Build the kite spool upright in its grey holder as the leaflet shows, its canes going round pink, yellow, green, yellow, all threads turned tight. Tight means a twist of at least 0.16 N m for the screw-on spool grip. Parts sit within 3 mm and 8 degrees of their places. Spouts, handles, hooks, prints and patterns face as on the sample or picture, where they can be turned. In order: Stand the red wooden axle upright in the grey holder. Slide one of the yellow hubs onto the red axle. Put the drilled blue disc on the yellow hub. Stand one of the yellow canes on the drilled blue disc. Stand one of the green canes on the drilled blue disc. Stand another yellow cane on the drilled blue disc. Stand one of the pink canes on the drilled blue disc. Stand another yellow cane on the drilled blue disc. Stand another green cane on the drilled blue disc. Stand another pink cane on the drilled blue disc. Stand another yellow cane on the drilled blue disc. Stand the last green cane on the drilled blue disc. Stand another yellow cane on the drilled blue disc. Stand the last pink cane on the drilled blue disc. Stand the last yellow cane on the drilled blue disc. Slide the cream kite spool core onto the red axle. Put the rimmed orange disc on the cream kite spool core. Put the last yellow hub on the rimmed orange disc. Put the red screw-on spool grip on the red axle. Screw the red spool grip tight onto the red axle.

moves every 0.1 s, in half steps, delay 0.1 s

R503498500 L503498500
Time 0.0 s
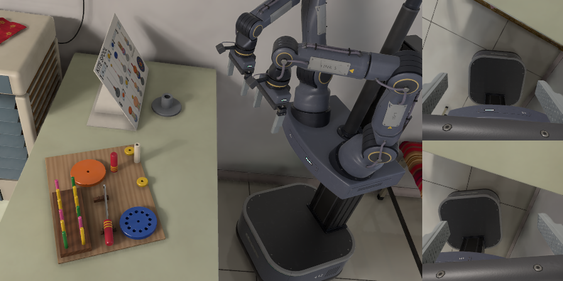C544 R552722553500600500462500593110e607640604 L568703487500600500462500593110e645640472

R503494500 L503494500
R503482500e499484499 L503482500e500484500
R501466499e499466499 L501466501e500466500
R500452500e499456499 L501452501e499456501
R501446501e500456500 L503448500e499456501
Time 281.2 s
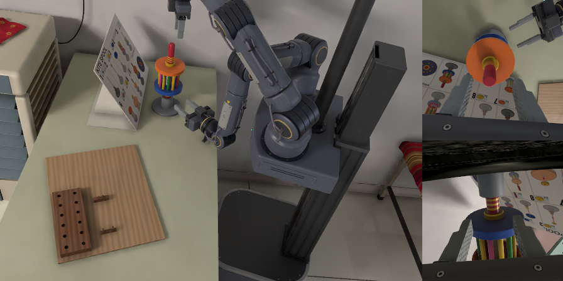C544 R507760562430500572428500430050e552682527 L497691579500600500520500402050e534637510

R527500476 L523474500
R511500491 L510490501
hold
hold
hold
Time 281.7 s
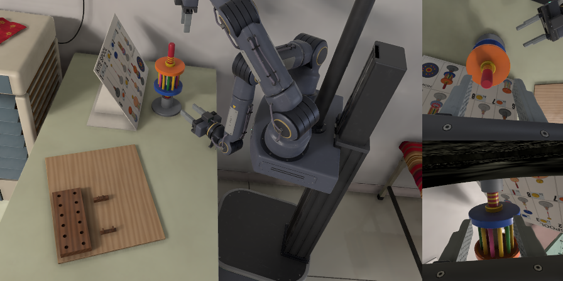C544 R512760558431500572428500431050e555682523 L501686579500600500520500402050e537634509

hold
hold
hold
hold
hold
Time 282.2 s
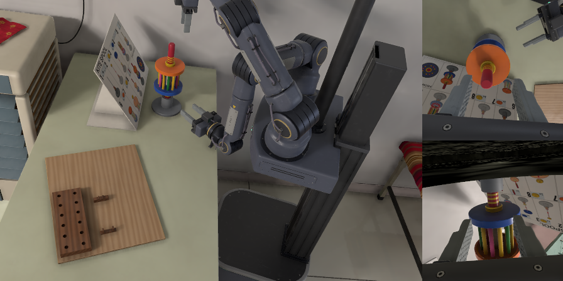C544 R511760558431500572428500431050e555682523 L501686579500600500520500402050e537634509

hold
hold
hold
hold
hold
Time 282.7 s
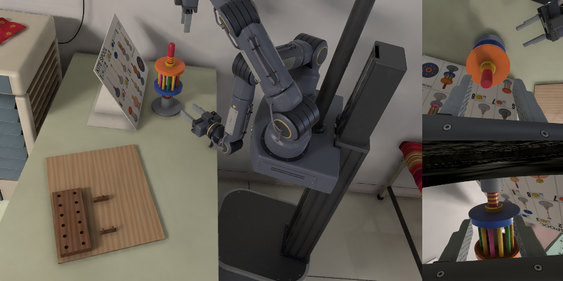C544 R511760558431500572428500431050e555682523 L501686579500600500520500402050e537634509

done
